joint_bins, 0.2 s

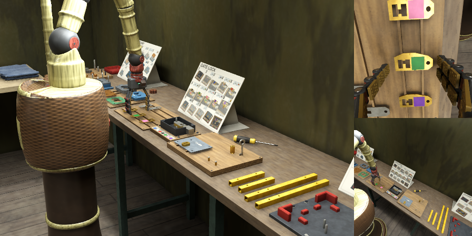R joints -40 27 42 96 1 14 -65, 396 307 41, 0 0 -100, -97 -25 0, 93. Torso joints 410. Base. Camera -19 -1983 801, 25 91 -33, 96 -27 -1

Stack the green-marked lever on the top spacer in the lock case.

128 132 129 126 128 126 128 181 128 128 128 128
